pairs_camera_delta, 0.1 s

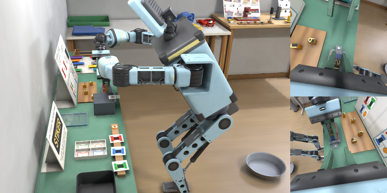R -274 -175 2043, 10 95 -30, -99 5 -15, 34. L -239 -89 1986, -11 47 88, 99 -6 15, 19. Base. Camera 1672, 2 -89 -46

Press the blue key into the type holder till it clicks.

R: position x=+0 y=+0 z=+0 | L: position x=+1 y=+5 z=+2 rotation rx=-0.2 ry=+0.0 rz=+0.0 grip=-19 | base forward=+0 left=+0 turn_left=+0.0
